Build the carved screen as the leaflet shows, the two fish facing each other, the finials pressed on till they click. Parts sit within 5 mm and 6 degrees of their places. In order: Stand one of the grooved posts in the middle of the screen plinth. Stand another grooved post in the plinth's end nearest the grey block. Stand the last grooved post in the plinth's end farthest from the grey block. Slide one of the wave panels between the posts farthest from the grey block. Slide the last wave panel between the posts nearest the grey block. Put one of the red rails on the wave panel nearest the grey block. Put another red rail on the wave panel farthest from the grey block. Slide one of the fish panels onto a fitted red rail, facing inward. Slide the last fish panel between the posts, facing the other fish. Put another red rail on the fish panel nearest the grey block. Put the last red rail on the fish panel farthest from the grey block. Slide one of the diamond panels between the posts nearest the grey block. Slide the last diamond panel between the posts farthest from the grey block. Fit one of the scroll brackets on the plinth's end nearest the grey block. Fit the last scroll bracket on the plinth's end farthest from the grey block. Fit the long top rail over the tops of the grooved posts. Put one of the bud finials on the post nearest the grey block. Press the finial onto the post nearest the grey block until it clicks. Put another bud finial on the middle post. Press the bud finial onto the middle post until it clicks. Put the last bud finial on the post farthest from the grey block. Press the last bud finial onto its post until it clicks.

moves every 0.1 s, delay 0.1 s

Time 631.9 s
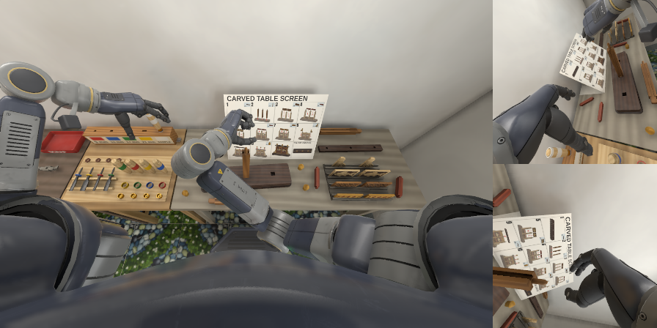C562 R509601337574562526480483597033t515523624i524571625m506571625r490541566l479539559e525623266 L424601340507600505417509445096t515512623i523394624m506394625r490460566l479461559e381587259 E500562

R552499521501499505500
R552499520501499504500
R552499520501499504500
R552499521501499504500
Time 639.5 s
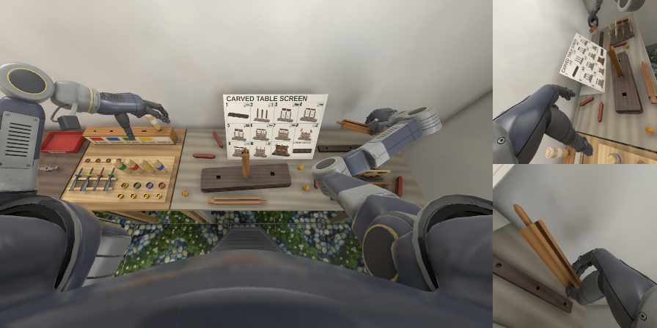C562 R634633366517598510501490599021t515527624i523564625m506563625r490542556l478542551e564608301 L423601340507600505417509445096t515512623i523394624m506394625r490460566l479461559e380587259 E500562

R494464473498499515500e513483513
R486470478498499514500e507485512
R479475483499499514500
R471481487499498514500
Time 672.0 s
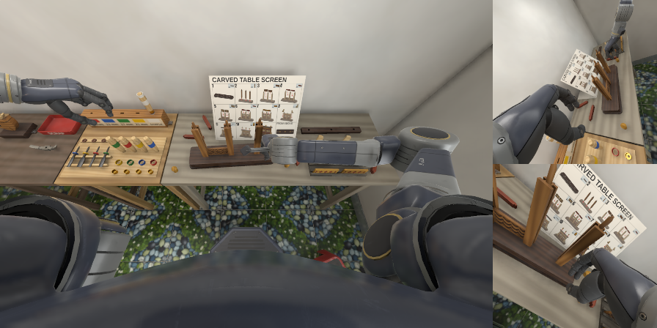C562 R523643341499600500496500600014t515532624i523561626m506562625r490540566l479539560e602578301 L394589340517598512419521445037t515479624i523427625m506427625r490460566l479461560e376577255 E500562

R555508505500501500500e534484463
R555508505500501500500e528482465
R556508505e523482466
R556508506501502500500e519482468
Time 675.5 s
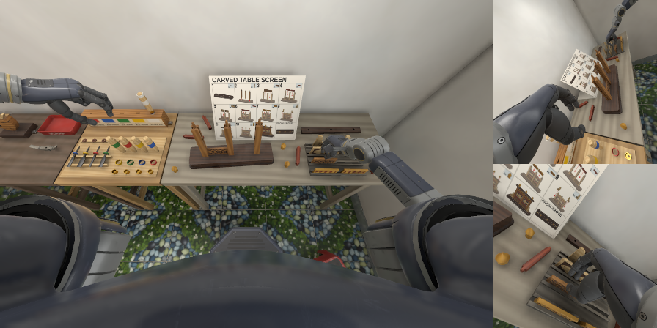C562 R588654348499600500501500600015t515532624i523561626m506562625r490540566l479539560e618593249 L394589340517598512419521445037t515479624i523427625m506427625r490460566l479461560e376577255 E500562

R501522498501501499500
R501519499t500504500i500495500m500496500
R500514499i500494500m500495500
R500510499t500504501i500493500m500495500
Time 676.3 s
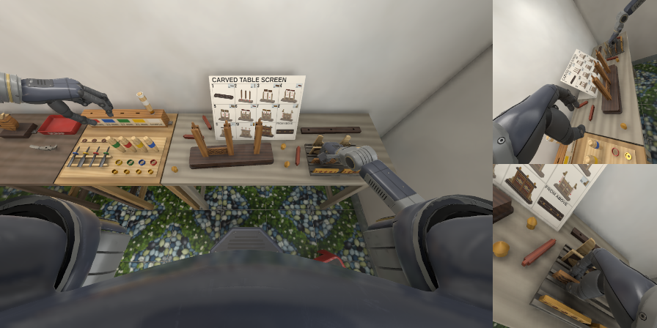C562 R588665347500600501502499600006t515534625i524555626m506555626r490540566l479539560e614599248 L394589340517598512419521445037t515479624i523427625m506427625r490460566l479461560e376577255 E500562

Rt501516495i499492497m500497497r500500497l500500497
R500500499t501519494i498490496m499494496l501500497
R500498499t501517494r500500497
R499488499r500500497l501501497
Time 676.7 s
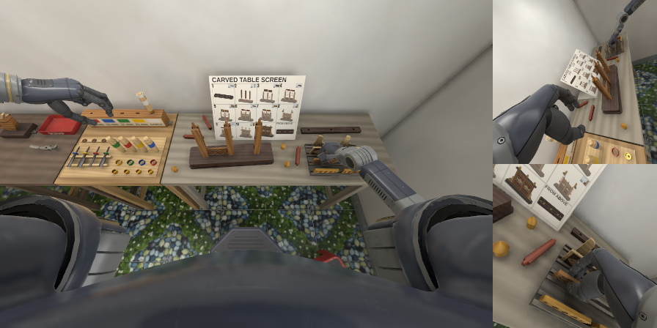C562 R588665347500600501502499600003t515536625i525554626m506555625r490540563l479539557e614599248 L394589340517598512419521445037t515479624i523427625m506427625r490460566l479461560e376577255 E500562

R498476499r500500497
R490466500r500500497l500500498
R482460501500499500500t503516495i497490497m500493497r500500497l500500498e508488510
R477456502e508487516
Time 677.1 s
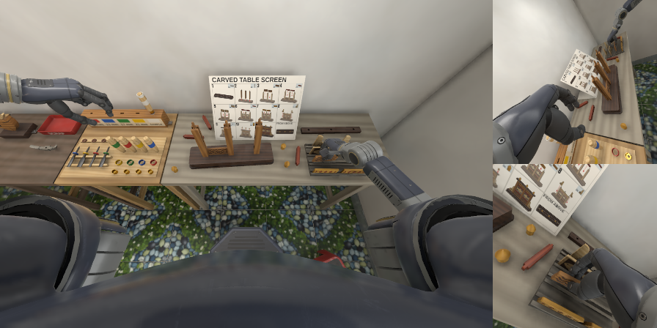C562 R586656347500600501502499600003t514537625i525554626m506556625r490540560l479540554e615596248 L394589340517598512419521445037t515479624i523427625m506427625r490460566l479461560e376577255 E500562

R474455503500499500500e507487520
R473454503r500501498l500501498e505487524
R473454502e505485527
R473454502500499500500
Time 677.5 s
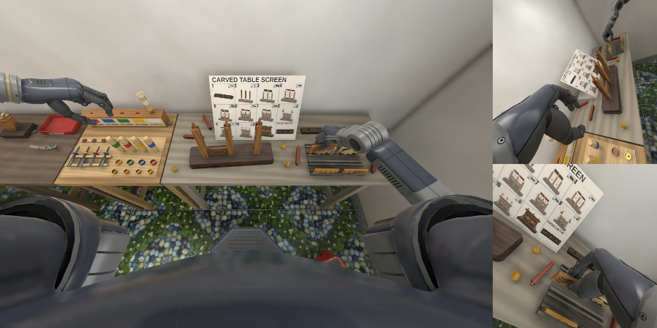C562 R574634349501600501500499600003t515536625i525553626m506556625r490540557l479540552e619589259 L394589340517598512419521445037t515479624i523427625m506427625r490460566l479461560e376577255 E500562

R473454502t503517494r499501499l500501499
R473454502500499500500e500478535
R473455502e498475537
R474455502499499500500r500502500e495474538
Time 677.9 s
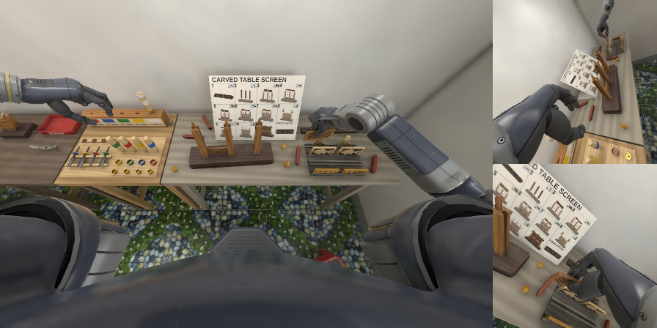C562 R563616350501600501499499600003t515537625i525553626m506556625r490541556l478541551e619582270 L394589340517598512419521445037t515479624i523427625m506427625r490460566l479461560e376577255 E500562

R473455503499499501500e493473537
R472457503500499501500e488472537
R471461502500499500500e485473536
R469469503500499500500e481476535
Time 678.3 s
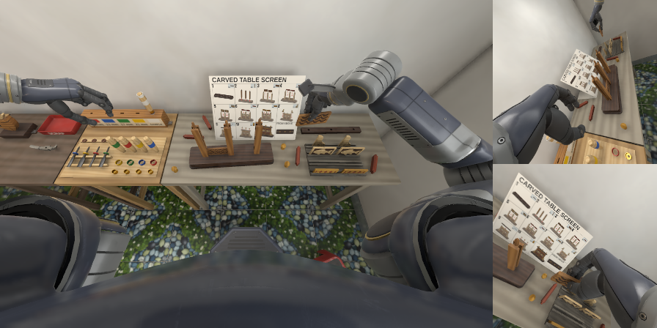C562 R549595352500600500498500600003t515537625i525553626m506556625r490543556l478541551e614568290 L394589340517598512419521445037t515479624i523427625m506427625r490460566l479461560e376577255 E500562

R467476503500499500500e478480533
R464484503500499500500e476484531
R462492504500499500500t504517494i497490496r500500499e472486530
R459501504500499500500e471492528
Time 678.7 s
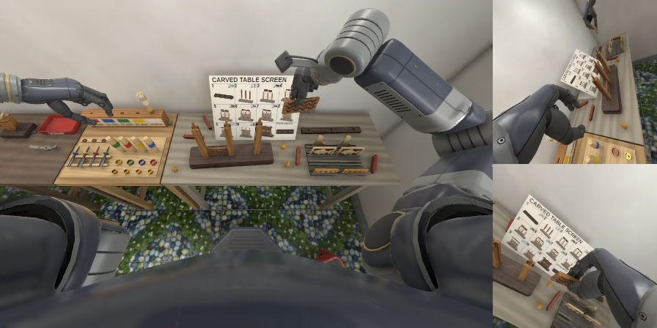C562 R534586354500600500496500600003t515537625i525553626m506556625r490543556l478541551e604560304 L394589340517598512419521445037t515479624i523427625m506427625r490460566l479461560e376577255 E500562

R456508504e468499527
R454515504501499501500e464503525
R453519504e461504523
R453520504500499500500e459503521
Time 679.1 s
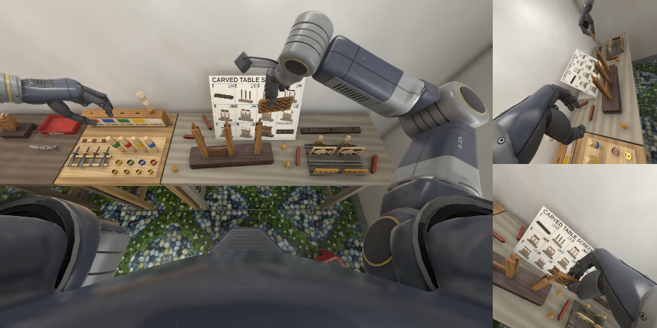C562 R514590356500600500495500600003t515537625i525553626m506556625r490543556l478541550e588559315 L394588340517598512419521445037t515479624i523427625m506427625r490460566l479461560e376577255 E500562

R454519504
R463516503
R475511502501499500500
R488505500
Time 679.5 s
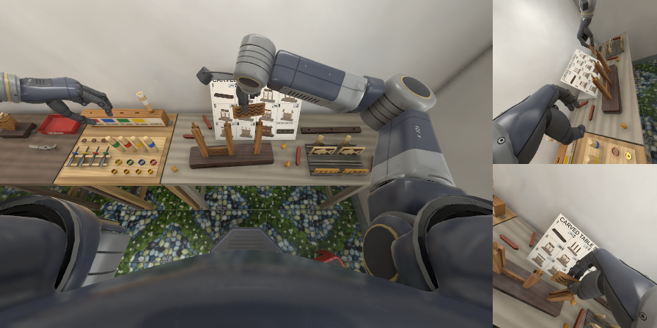C562 R496598358501600500494500600003t515537625i525553626m506556625r490543556l478541550e574561321 L394588339517598512419521445037t515479624i523427625m506427625r490460566l479461560e377577255 E500562

hold
hold
R502499499500500501500t505517494i496489496m500492496
R501500499
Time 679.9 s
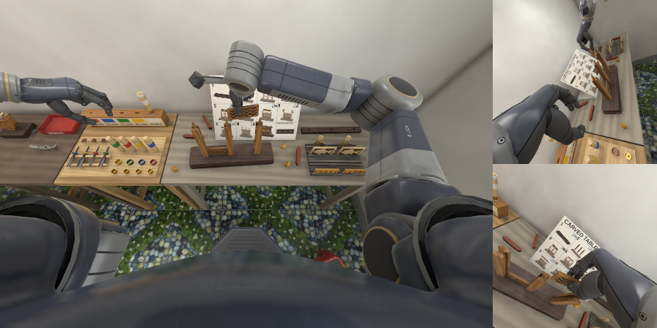C562 R494599358501600501493499600003t515537625i525553626m506556625r490543556l478541550e573562321 L394588339517598512419521445037t515479624i523427625m506427625r490460566l479461560e376577255 E500562

R501502500500503501500
R501505501500506501500
R502507501500506501500
R502509500500505501500
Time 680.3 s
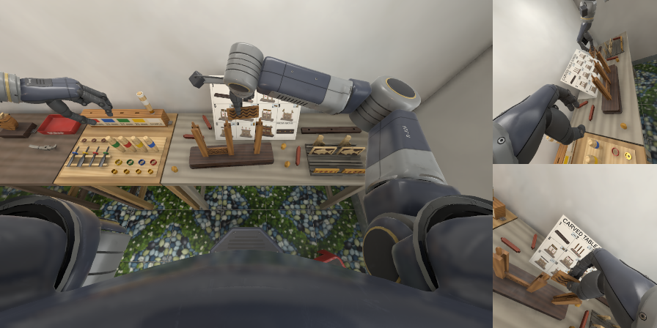C562 R494600359499600500499500600003t516537625i524554627m507555625r490543556l478541550e572563321 L394588339517598512419521445037t515479624i523427625m506427625r490460566l479461560e376577255 E500562

R502513500500504501500e498503500
R501516499
R502515499
R501513499
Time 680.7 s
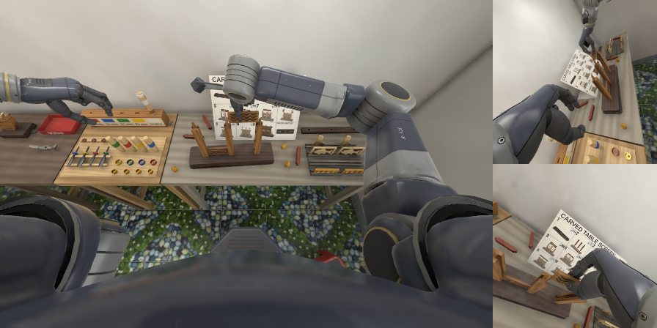C562 R494606359498600500503500600003t516537625i524554627m507555625r490543556l478541550e572565321 L394588339517598512419521445037t515479624i523427625m506427625r490460566l479461560e376577255 E500562

R501510499
R501507499
hold
hold
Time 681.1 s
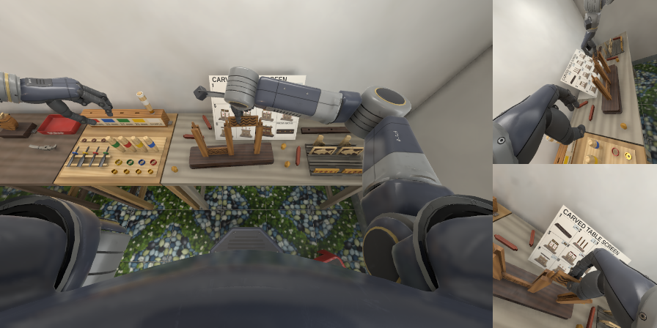C562 R494611359498600500503500600003t516536625i524554627m507555625r490543556l478541550e572568320 L394588339517598512419521445037t515479624i523427625m506427625r490460566l479461560e376577255 E500562

hold
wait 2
R502498498
hold
R502499499
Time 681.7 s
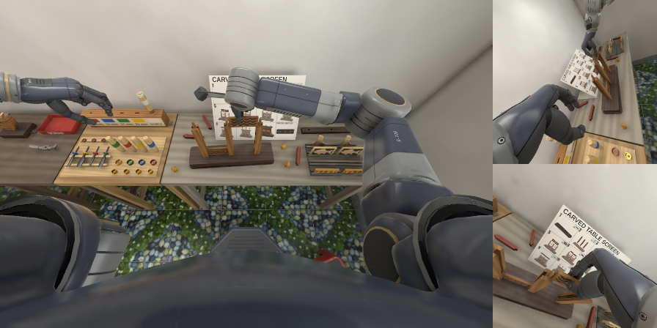C562 R494610359498600500503500600003t516536625i524554627m507555625r490543556l478541550e572568320 L394588339517598512419521445037t515479624i523427625m506427625r490460566l479461560e376577255 E500562

hold
hold
R501517499
R501534499e501516496
R501540499e500516496
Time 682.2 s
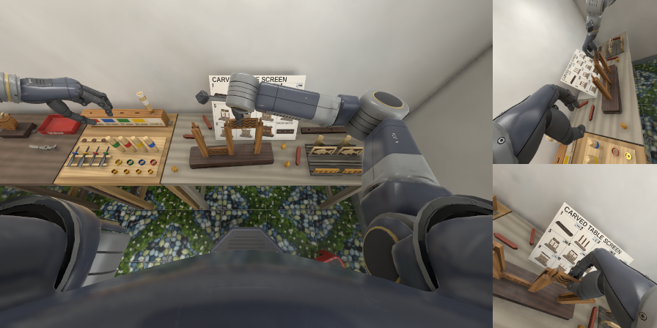C562 R494618359498600500503500600003t516536625i524554627m507555625r490543556l478541550e573572319 L394588340517598512419521445037t515479624i523427625m506427625r490460566l479461560e376577255 E500562

R501539499
R501540498
R502539498
R501539499i498490496e497518494
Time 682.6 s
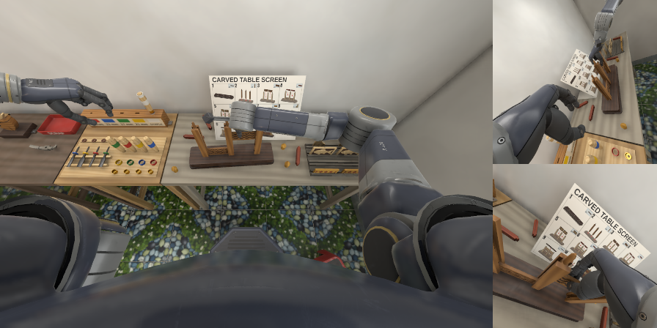C562 R494634359498600500503500600003t516536625i524554627m507555625r490543556l478541550e572578318 L394589339517598512419521445037t515479624i523427625m506427625r490460566l479461560e376577255 E500562

R501538499e496515495
R501537499e495515495
R501534499e495514495
R501526499
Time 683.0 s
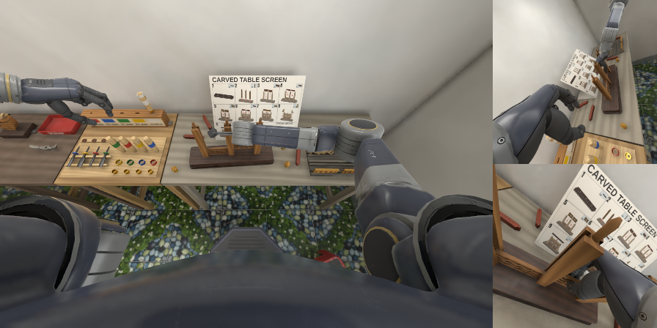C562 R494652359498600500503500600003t516536625i524554626m507555625r490543556l478541550e571587315 L394589339517598512419521445037t515479624i523427625m506427625r490460566l479461560e376577255 E500562

R501517499
R501509499
R501505499
R501502499
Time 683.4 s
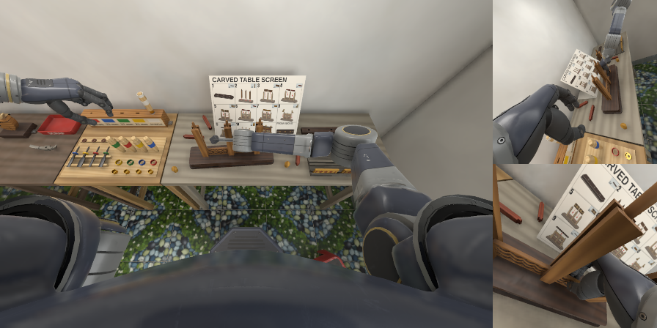C562 R494658359498600500503500600003t516536625i524554626m507555625r490543556l478541550e570589313 L394589339517598512419521445037t515479624i523427625m506427625r490460566l479461560e376577255 E500562

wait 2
Rt503514496i498492497m499494498
Rt501505499i499497499m499498499
Rt500499500i500501500m500501500
Rt500498500i500502500m500502500
Rt500497500i500503500m501503500
Rt500496500i500504500m500504500
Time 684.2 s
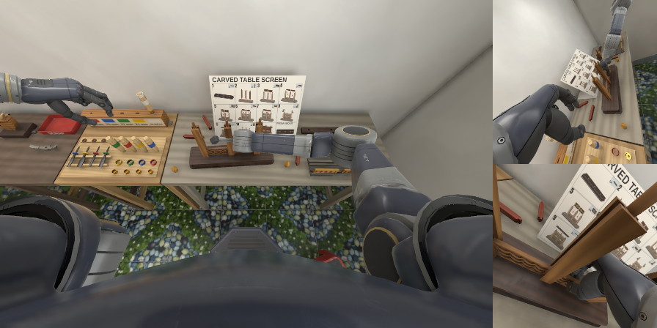C562 R494658359498600500503500600007t515534625i524556626m507557625r490543556l478541550e570590313 L394589340517598512419521445037t515479624i523427625m506427625r490460566l479461560e376577255 E500562

Rt500494499i499510499m500507499r500499502l500500503
Rt500496499i500508499m499505500r500498506l500499503
Ri500505499r500499504l501498506
Ri500501500l500499503
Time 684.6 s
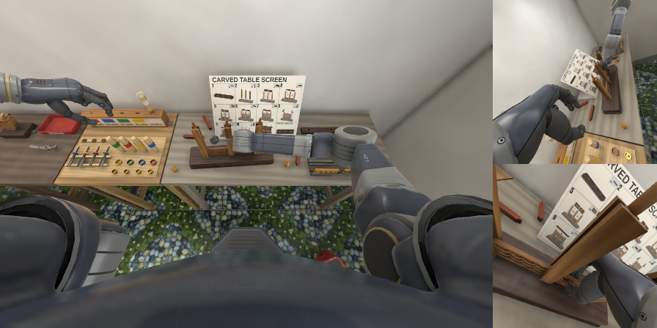C562 R494658359498600500503500600020t515529624i524564625m507564625r490541560l478541553e570590313 L394589339517598512419521445037t515479624i523427625m506427625r490460566l479461560e376577255 E500562

Rt500501500r500498504
Rl500500502
R501496499
R501481499r500500502
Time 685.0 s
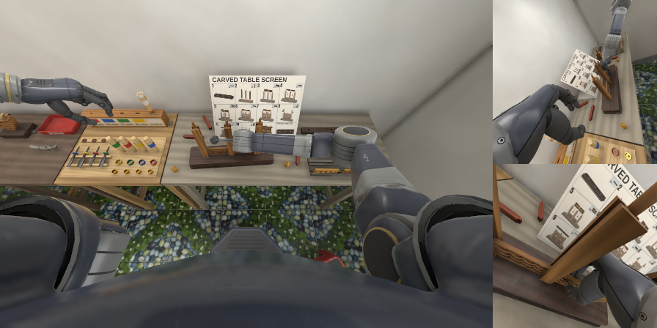C562 R494658359498600500503500600020t515529624i524565625m506564625r490539564l478540557e570589313 L394589339517598512419521445037t515479624i523427625m506427625r490460566l479461560e376577255 E500562

R501465499l500500502e504484507
R502457499r500501501e505479508
R501455499r500501501e504481507
R501455499l501499501e503480507
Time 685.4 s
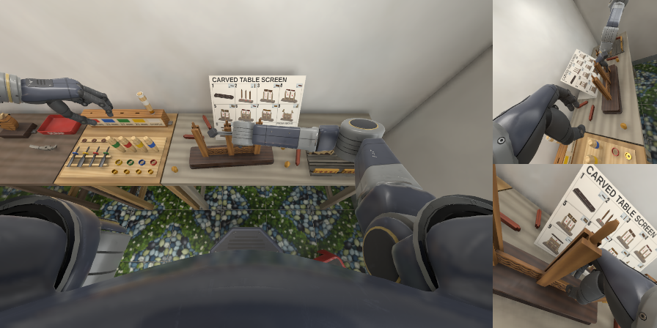C562 R494646359498600501503500600020t515530624i524565625m506564625r490540565l478540559e572584315 L394589339517598512419521445037t515479624i523427625m506427625r490460566l479461560e376577255 E500562

R501455499e502479507
R502455499e502480506
R502456499e501479506
R502458500e500481505
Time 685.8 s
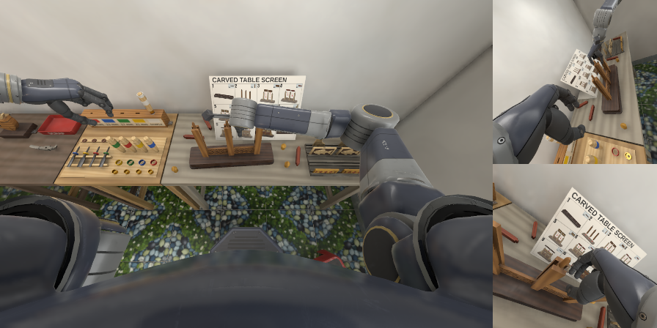C562 R495626359498600500503500600020t515530624i524565625m506564625r490540566l479539560e573575318 L394589339517598512419521445037t515479624i523427625m506427625r490460566l479461560e377577255 E500562

R503461499500501500500t500497500i500502500m500503500e500482504
R513471499500506500500e506487501
R525481500500511500500e509490499
R532487501500515500500
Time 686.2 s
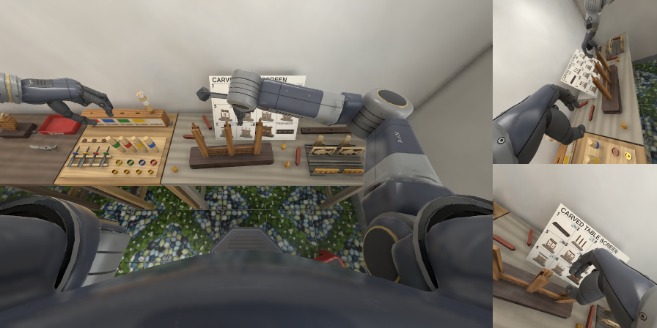C562 R498609359498600501509500600024t515527624i524566625m506567625r490540566l479539560e576567319 L394589339517598512419521445037t515479624i523427625m506427625r490460566l479461560e377577255 E500562

R536490501500517500500
R538492500500518500500
R538494500500518500500e515498494
R537498500499518500500e514498494
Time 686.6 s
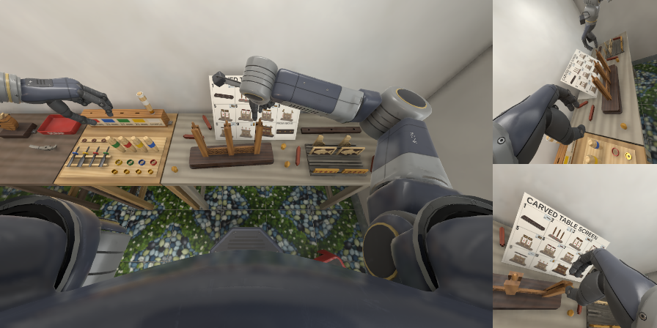C562 R512605360498600501531500595025t515527624i524567626m507567625r490540566l479539560e581566318 L394588339517598512419521445037t515479624i523427625m506427625r490460566l479461560e376577255 E500562

R536502501499519500500
R534507501500519500500e511502494
R531511500500518499500e512494495
R529517500500518499500e509488497
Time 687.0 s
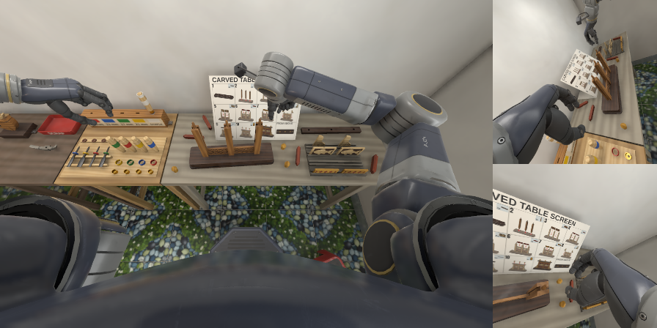C562 R527606361498600501556500583025t515527624i524567626m506567625r490540566l479539560e587567315 L394589339517598512419521445037t515479624i523427625m506427625r490460566l479461560e376577255 E500562

R527522500500519499500e506493498
R524527500499519500500e502505498
R522530500499519500500
R522533499500519500500
